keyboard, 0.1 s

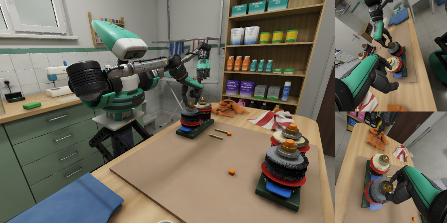R 106 240 752, 1 100 -2, 92 0 39, 20, tips 13 22 124, 14 70 125, 7 44 63, -10 41 57, -22 41 52. L 181 185 960, 0 100 0, 23 0 97, 28, tips 15 -17 124, 15 -76 125, 6 -44 74, -10 -41 66, -22 -39 60. Base. Camera 413, -1 35 94, 100 3 0

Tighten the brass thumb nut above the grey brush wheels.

R> f1 q11 x1
